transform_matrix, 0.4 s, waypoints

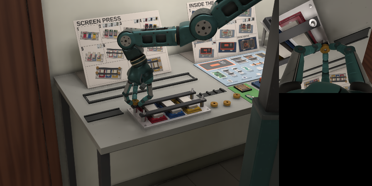R 148 483 922, 8 16 -98, 41 90 18, 23, tips 0 -21 152, 17 10 151, -16 9 152. Base. Camera -1077 470 1596, 89 0 -46, 0 -100 1
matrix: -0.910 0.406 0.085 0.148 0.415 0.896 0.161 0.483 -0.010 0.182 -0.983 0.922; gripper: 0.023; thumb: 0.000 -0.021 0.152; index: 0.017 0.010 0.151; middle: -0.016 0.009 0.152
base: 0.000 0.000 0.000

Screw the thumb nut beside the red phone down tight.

matrix: -0.301 0.939 0.170 0.146 0.954 0.295 0.056 0.481 0.002 0.179 -0.984 0.923; gripper: 0.008; thumb: 0.000 -0.006 0.145; index: 0.002 0.001 0.143; middle: 0.002 -0.001 0.141
